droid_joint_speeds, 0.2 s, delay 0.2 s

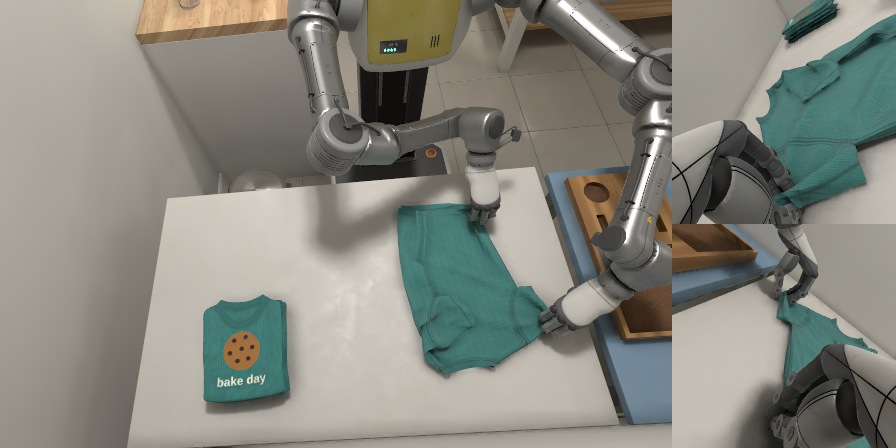R joints 86 17 -98 115 43 -89 124, 513 129 23, -1 0 -100, 100 0 -1, 0, tips 19 53 130, 27 64 136, 6 62 134, -11 57 132. L joints 75 47 -82 63 122 -44 -47, 790 224 15, 3 -5 -100, -48 88 -6, 5, tips 17 -42 132, 24 -63 134, 6 -64 134, -11 -62 131. Torso joints 651. Base. Camera 964 -201 938, -45 -4 -89, 8 99 -8

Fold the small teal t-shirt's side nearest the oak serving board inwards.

[0.00, 0.00, 0.00, 0.00, 0.00, 0.00, 0.00, 1.00, 0.000, 0.000, 0.000, 0.000, 0.000, 0.000, 0.000, 0.000, 0.000, 0.000, 0.000, 0.000, 0.00, 0.00, 0.00, 0.00, 0.00, 0.00, 0.00, 0.77, -0.002, 0.015, 0.003, 0.000, -0.006, 0.001, 0.001, -0.006, 0.001, 0.000, -0.006, 0.000, 0.000, 0.000, 0.000, 0.00]
